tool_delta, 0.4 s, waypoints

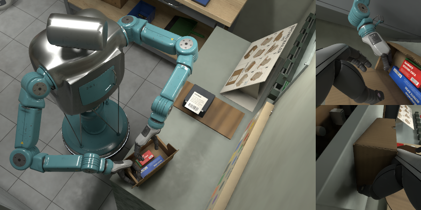R 2 1340 331, 55 62 -56, 76 -8 65, 5, tips 14 33 125, 20 52 125, 4 54 125. L 55 1211 418, 27 88 -39, 83 -1 55, 60, tips 15 -10 124, 21 -84 125, 4 -84 126. Base. Camera 2209, 7 88 47, 100 -8 0

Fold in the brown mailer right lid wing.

R510498509500495499495t502515496i500492497m500498498 L464456496485500471500t500500500i500500500m500500500 B500500500
